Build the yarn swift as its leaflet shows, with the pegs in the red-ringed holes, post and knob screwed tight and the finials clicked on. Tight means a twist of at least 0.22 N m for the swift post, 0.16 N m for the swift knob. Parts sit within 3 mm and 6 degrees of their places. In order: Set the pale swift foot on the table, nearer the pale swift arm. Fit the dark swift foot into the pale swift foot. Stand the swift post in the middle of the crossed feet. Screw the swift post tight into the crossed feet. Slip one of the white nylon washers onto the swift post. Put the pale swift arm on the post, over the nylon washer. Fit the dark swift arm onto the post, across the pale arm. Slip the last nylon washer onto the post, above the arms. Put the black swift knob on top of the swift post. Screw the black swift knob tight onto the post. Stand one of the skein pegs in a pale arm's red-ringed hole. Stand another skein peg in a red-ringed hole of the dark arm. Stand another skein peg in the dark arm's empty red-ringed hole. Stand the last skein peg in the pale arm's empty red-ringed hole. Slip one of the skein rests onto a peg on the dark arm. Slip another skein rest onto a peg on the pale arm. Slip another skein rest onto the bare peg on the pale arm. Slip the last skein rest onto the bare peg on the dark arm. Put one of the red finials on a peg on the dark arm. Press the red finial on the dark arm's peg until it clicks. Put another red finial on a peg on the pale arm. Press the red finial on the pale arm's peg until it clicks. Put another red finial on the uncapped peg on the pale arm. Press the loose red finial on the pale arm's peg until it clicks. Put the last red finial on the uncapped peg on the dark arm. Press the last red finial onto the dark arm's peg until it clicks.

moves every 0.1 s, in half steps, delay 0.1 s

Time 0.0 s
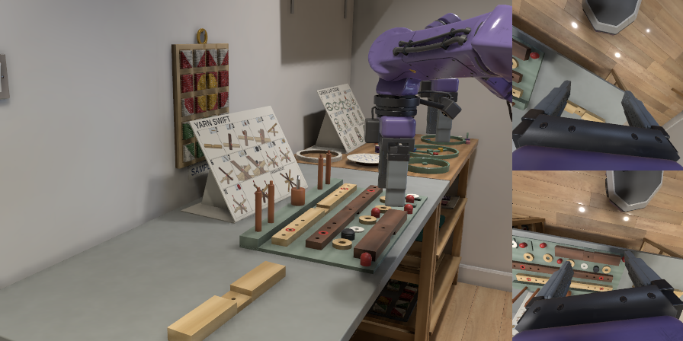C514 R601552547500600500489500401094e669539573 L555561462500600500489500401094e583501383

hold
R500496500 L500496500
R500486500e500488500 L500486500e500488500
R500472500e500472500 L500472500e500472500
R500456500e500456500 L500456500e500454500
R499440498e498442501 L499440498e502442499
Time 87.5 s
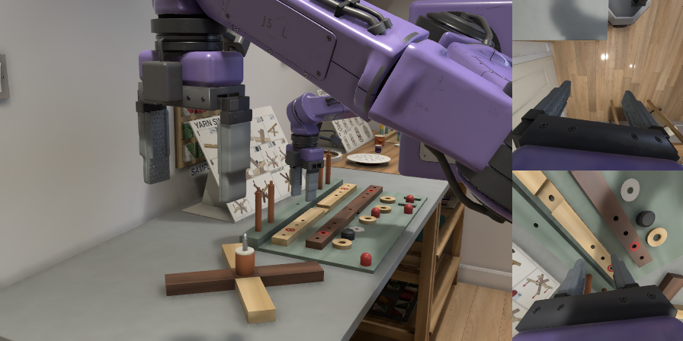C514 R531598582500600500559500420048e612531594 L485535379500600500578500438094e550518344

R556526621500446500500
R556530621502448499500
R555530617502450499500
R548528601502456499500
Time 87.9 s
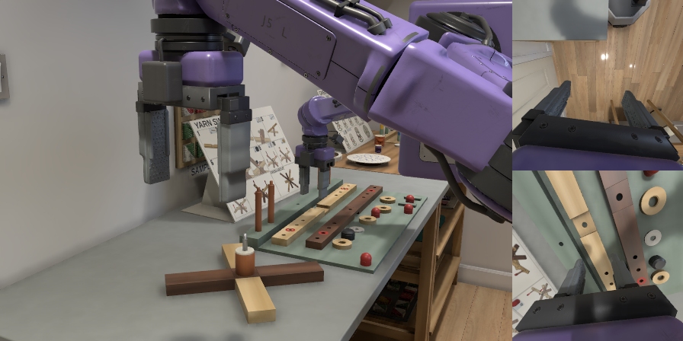C514 R541602602500600500581500441048e621524595 L485535379500600500578500438094e550518344

R538522579500466500500
R522514548500478500500
R512508526
hold
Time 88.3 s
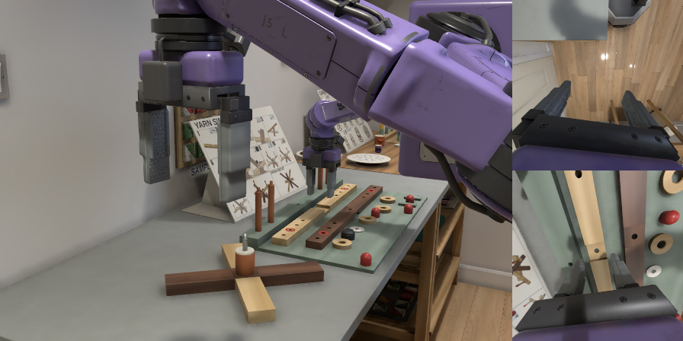C514 R546605612500600500589500454048e623523595 L485535380500600500578500438094e550518344

hold
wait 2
R500516500
R500534500
R500552500
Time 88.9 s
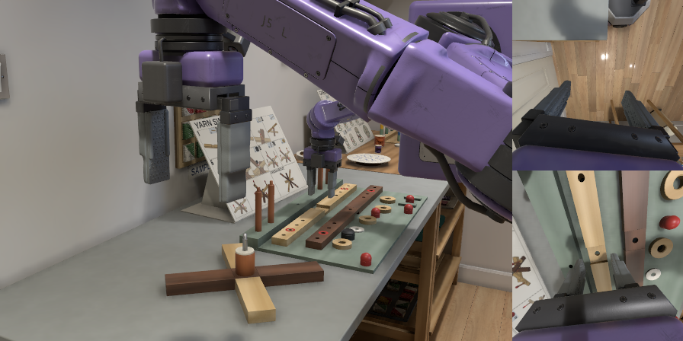C514 R546606612500600500589500454048e623523595 L485535379500600500578500438094e550518344

R501558502
R500556500
R500548500
R500532500
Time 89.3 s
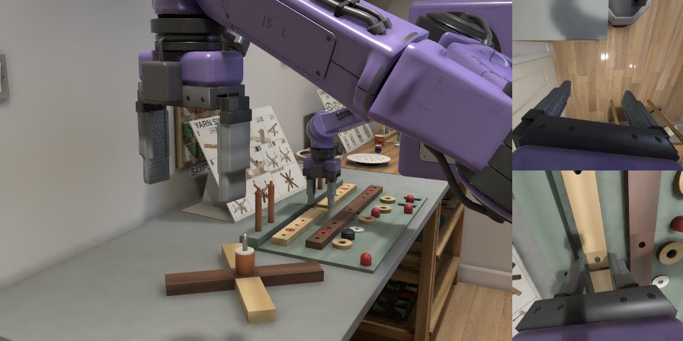C514 R546613612501600500589499454048e621526595 L485535380500600500578500438094e550518344

R500518500
hold
R500504500501500502460
R500502500501500502460
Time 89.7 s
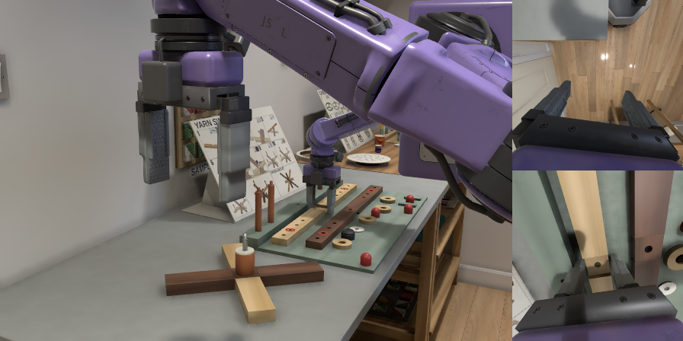C514 R546617612500600500589500454047e620527594 L485535379500600500578500438094e550518344

R500500500500500500461
R500500500500500500500
hold
hold
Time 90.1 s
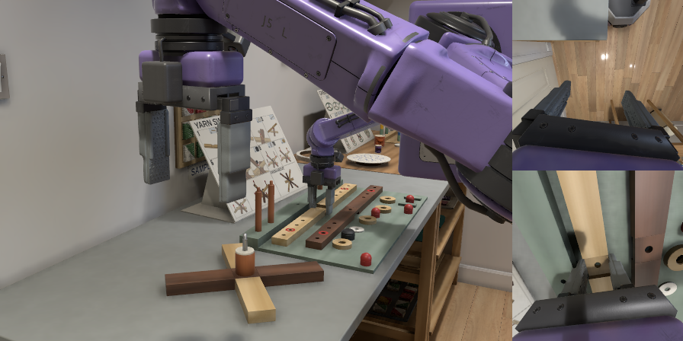C514 R546617612500600500589500454040e620527595 L485535379500600500578500438094e550518344

R500482500
R499460498
R495418491500496500500e520472505
R491384482500492500500
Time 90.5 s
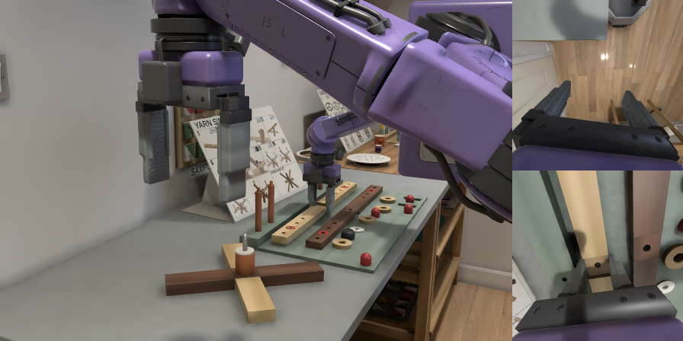C514 R546613612500600500589500454040e621525595 L485535380500600500578500438094e550518344

R488358472500490500500
R484346465500486500500
R477348450500480500500
R468362434500474500500
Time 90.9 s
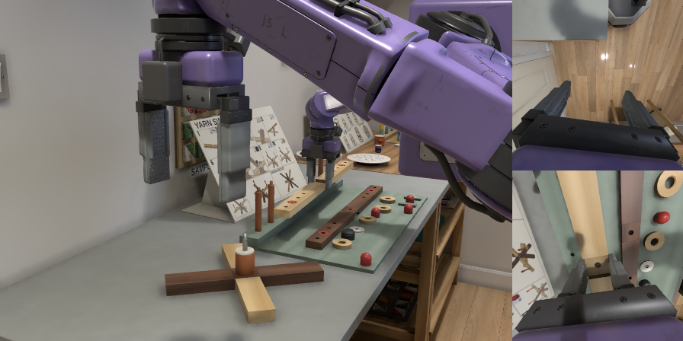C514 R543592607500600501592501460040e625518596 L485535380500600500578500438094e551518344

R457394408500464500500e476496505
R446426387500456500500e455522503
R439458370499448498500
R435478363498446499500
